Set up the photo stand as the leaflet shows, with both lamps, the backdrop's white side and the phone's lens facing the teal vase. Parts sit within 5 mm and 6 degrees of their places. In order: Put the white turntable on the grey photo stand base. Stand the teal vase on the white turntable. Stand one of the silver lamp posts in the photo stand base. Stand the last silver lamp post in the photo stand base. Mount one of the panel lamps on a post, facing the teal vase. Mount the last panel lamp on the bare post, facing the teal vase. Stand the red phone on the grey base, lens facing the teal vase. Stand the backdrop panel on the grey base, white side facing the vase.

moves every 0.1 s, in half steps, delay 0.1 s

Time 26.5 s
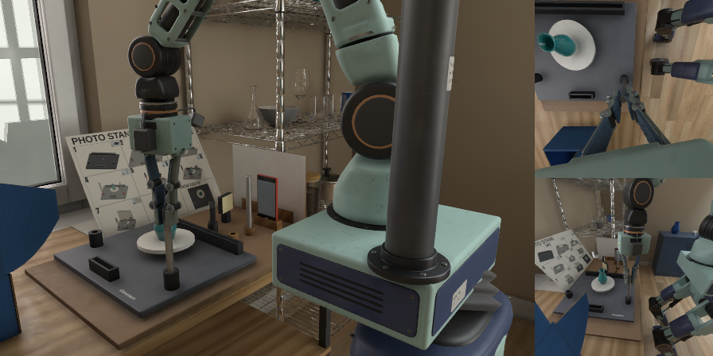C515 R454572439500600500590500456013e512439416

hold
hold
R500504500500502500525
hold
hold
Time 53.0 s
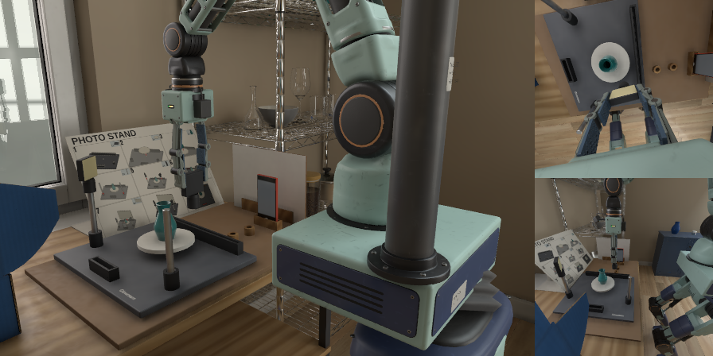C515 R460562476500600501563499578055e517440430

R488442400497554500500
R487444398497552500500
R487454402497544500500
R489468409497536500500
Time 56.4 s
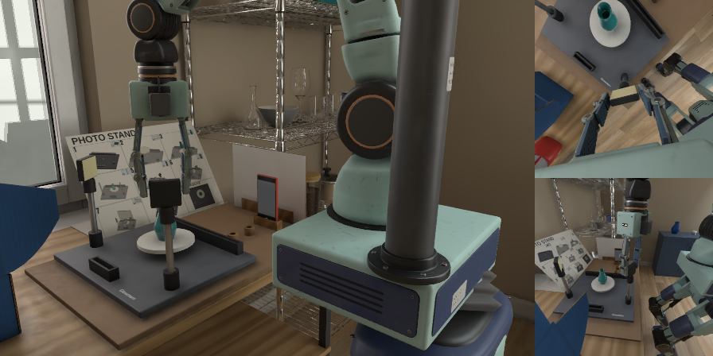C515 R454557439500600500596500527067e522436415

hold
hold
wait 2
R500480500
R502460504
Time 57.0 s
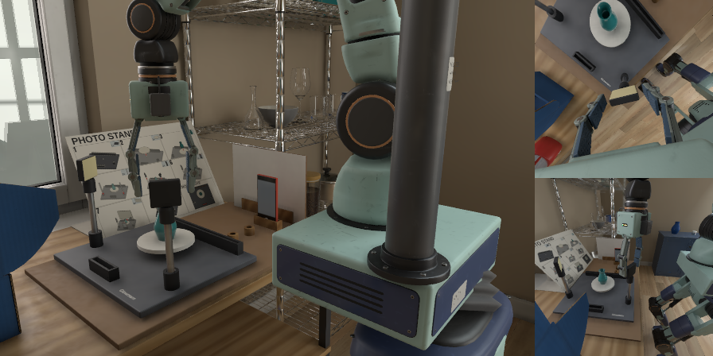C515 R455557439500600500596500527080e522436415

R511444521500496500500
R522440547500492500496
R539464577500488500500
R551498602501486498488
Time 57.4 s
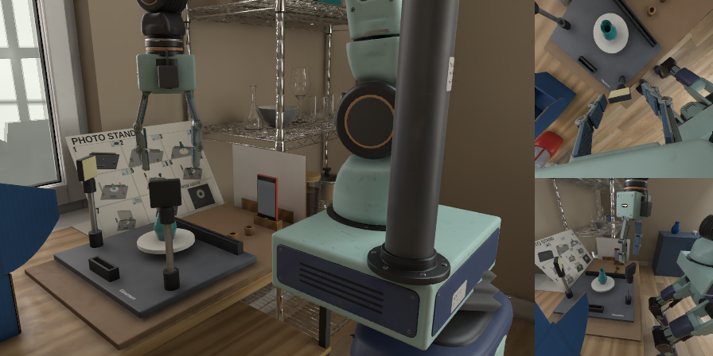C515 R458545446499600500595501531076e529434413

R554520611501482498500
R554526611501480498485
R557528611501478498500
R556528611501478498485
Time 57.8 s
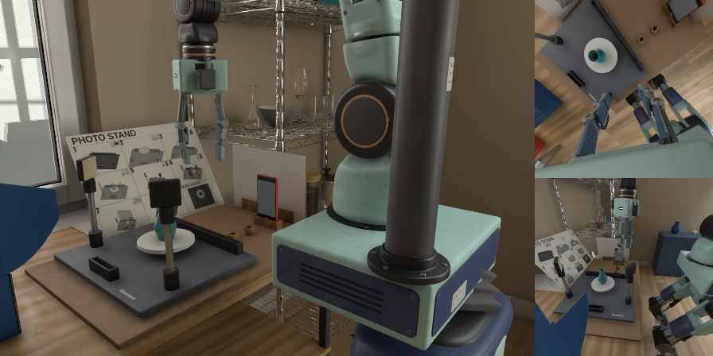C515 R470549470500600499590501544056e528435418

R557526611501478498500
R556526611503478500485
R556526611503478500500
R555526610503478500494
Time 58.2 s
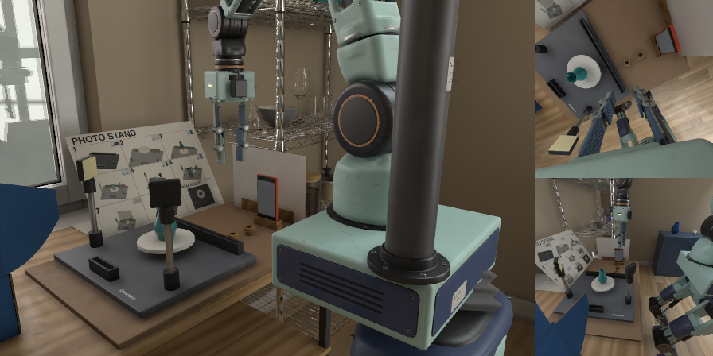C515 R483555494500600499581500558035e524438429

R555528610503480500500
R555528610503482500500
R549528600500484500500
R542528587500488500500
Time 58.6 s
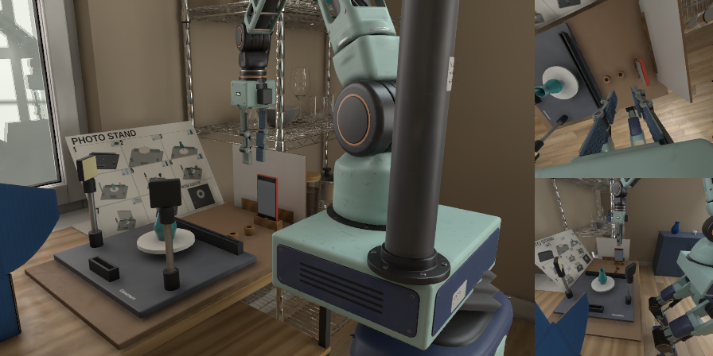C515 R496561520500600499571501571034e522447449

R531530561503492500500e508528549
R517526533503494500500
R505514514
R499506504
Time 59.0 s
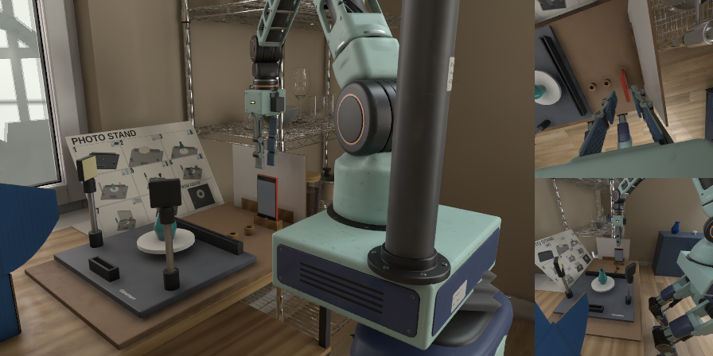C515 R501566529500600499567501574034e523451456

hold
hold
R504506495
R507518490500498500500
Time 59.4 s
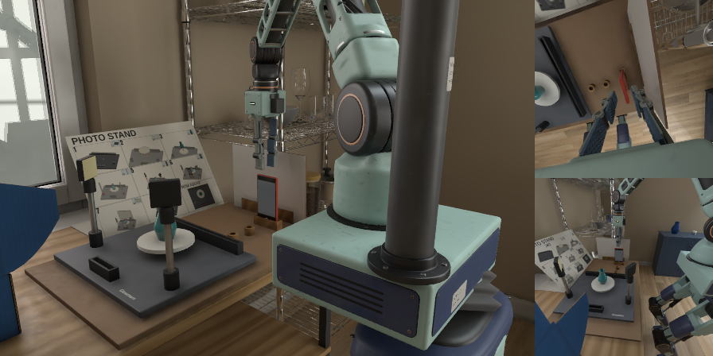C515 R501567529500600500567500574033e523452457

R506542495
R501562498500500500488
R500556500
R500534500
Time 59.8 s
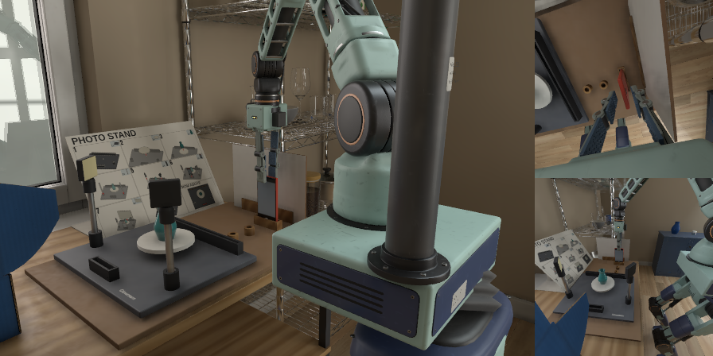C515 R502577528500600499567500574030e522454460

R500516500
hold
hold
R501498498500500500479
hold
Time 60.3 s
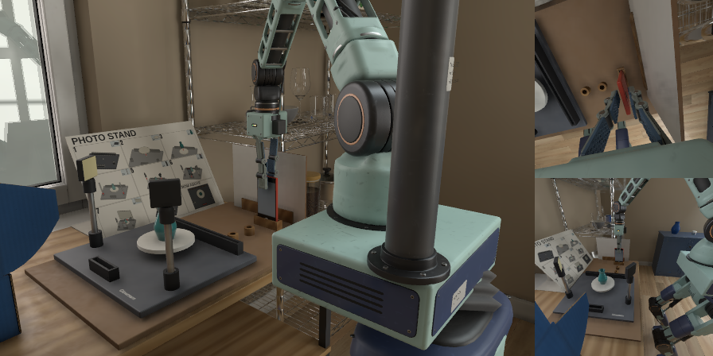C515 R502580528500600500567500574021e522456462

R500500500
hold
hold
hold
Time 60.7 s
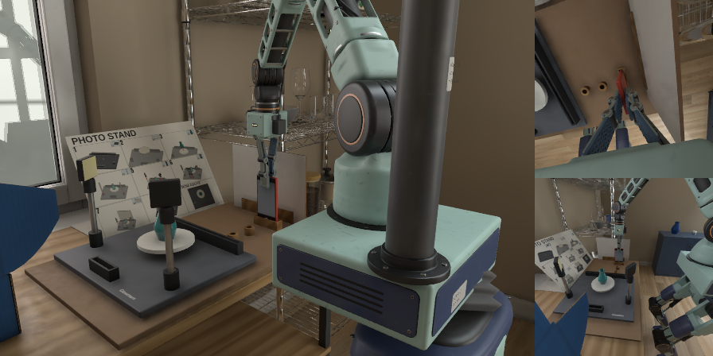C515 R502580528500600500567500574009e522455462

hold
hold
R500482500
R500462500
R500444500
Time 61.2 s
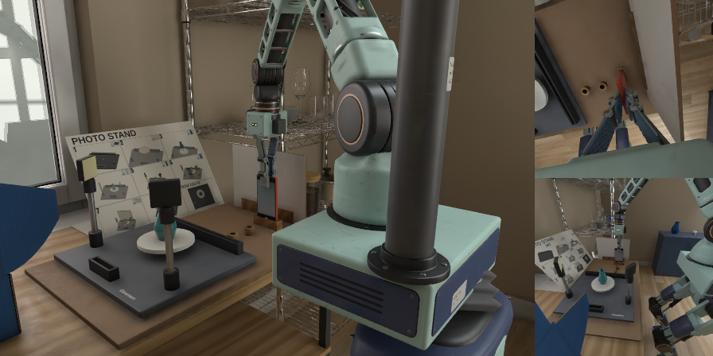C515 R502579528500600499567500574008e522455461

R499438492
R491446456
R483460414
R476476389
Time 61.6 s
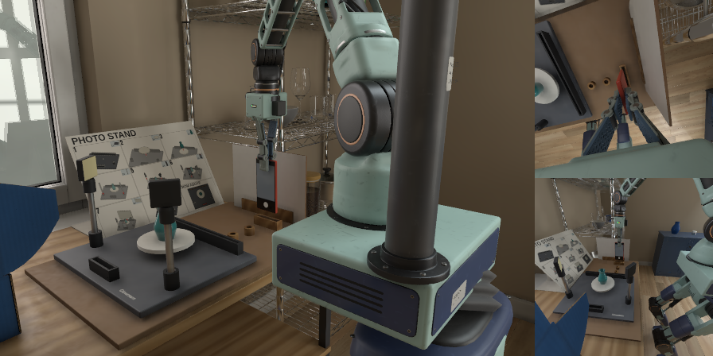C515 R501567524500600500567500574008e524449453

R476488383
R472498385
R466500386
R456498389
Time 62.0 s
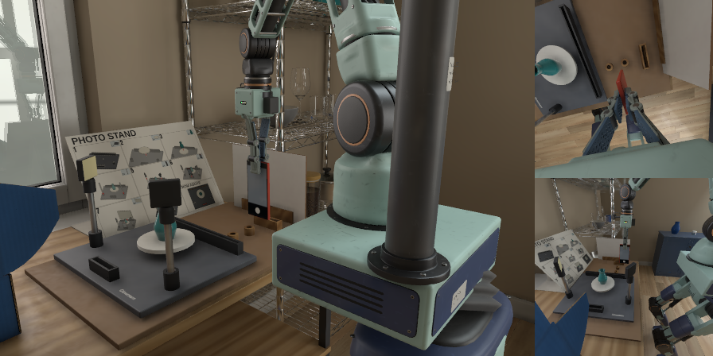C515 R496564499500600501567500574008e526440436

R445498393500500500500
R435498400
R425498408
R413498419
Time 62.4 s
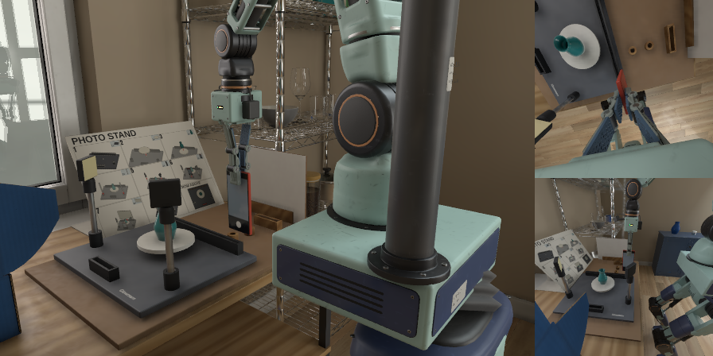C515 R484564476500600501567499574008e527436424

R404498427
R396498441
R391498452
R385498463498500503500
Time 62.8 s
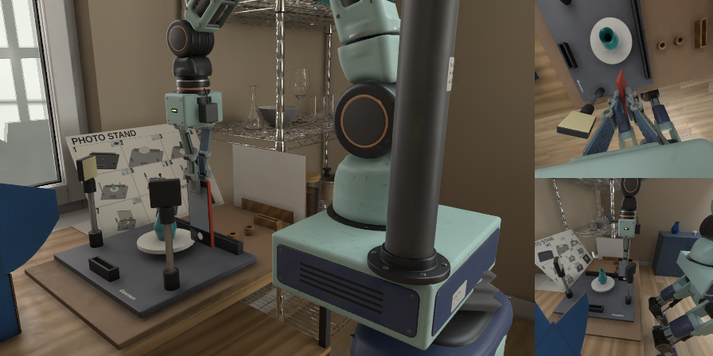C515 R464563461501600501567498574008e520438423

R384498474
R382498483
R381498488
R392502491
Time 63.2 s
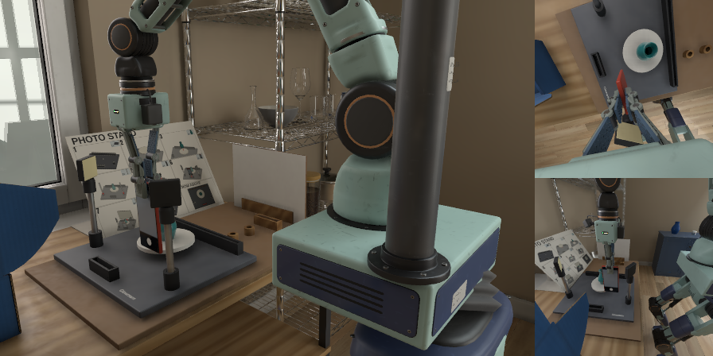C515 R435563455501600500567499574008e501446428

R406506491
R436514494
R464520498
R487514500
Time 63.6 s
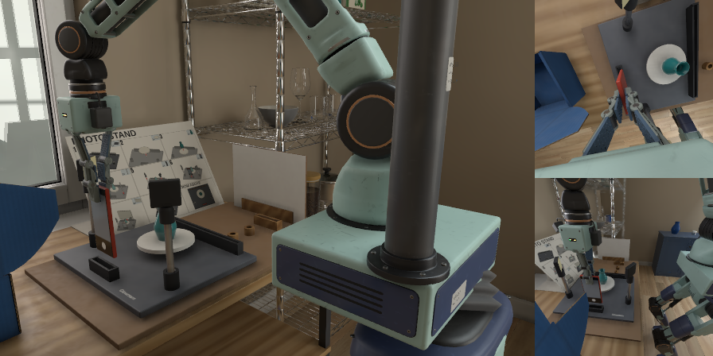C515 R418565453501600500567499574008e492453430

hold
hold
hold
hold
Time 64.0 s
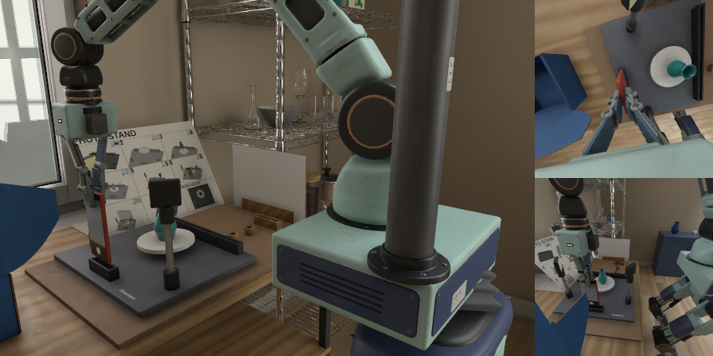C515 R417567453500600501567500574008e490454430

R502502497
R505506496
R504508498
R503510500
